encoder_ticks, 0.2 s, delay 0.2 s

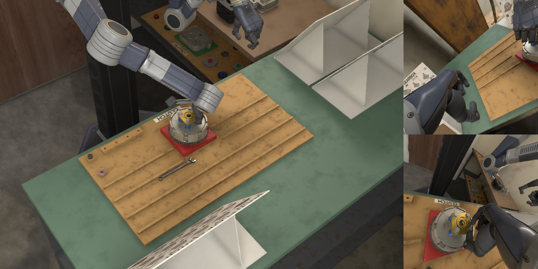R joints 3 86 -126 47 -29 78 58, 462 -11 108, -3 2 -100, -84 54 4, 8, tips 17 30 106, 18 64 108, 6 43 74, -10 40 66, -21 39 59. L joints -4 3 25 136 12 -103 -15, 363 259 202, 0 0 -100, -100 -1 0, 24, tips 16 -20 106, 16 -74 108, 6 -44 74, -10 -40 66, -22 -39 59. Torso joints 632. Base. Camera 1306 -699 1303, -49 42 -76, 61 79 3
2082,3028,609,2582,1723,2939,2708,8,17,30,106,18,64,108,6,43,74,-10,40,66,-21,39,59,2005,2081,2335,3595,2185,876,1877,24,16,-20,106,16,-74,108,6,-44,74,-10,-40,66,-22,-39,59,632,0,0,2048

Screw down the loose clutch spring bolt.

2061,3023,609,2558,1715,2970,2676,8,18,30,106,17,64,108,6,43,74,-10,40,66,-21,40,58,2006,2081,2336,3595,2186,876,1877,24,16,-20,106,16,-74,108,6,-44,74,-10,-41,66,-21,-39,60,632,0,0,2048
